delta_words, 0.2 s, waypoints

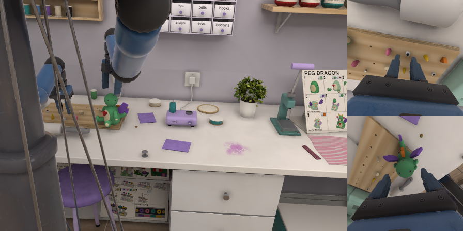R -260 441 1219, -10 99 -6, 71 3 -70, 81. L -482 561 1231, 3 99 12, -100 3 6, 29. Base. Camera 626, 1 42 91, 100 -4 0

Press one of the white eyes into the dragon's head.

R down 2 tipaway 2 ccw 2 tipright 4 L left 4 down 8 away 2 tipnear 1 ccw 1 tipleft 1 B500500500
